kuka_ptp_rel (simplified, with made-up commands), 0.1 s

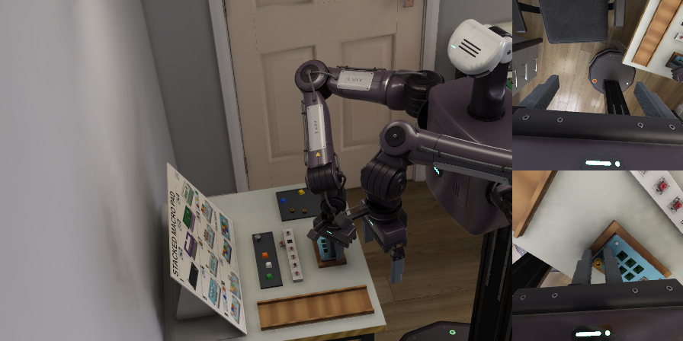R joints 85 50 -118 120 -63 -18 -57, 343 -192 39, 0 0 -100, 54 -84 0, 16. L joints 161 35 -130 112 -80 52 151, 405 194 441, 0 0 -100, 0 -100 0, 110. Torso joints 774. Base. Camera 877 1077 1532, -20 -74 -65, -94 33 -9

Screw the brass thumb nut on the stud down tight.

R: PTP_REL {A1 -0.10, A2 1.63, A3 -0.50, A4 1.33, A5 0.20, A6 -0.86, A7 -0.55}
L: PTP_REL {A1 -0.04, A2 0.01, A3 -0.07, A4 -0.06, A5 0.01, A6 -0.03, A7 -0.09}
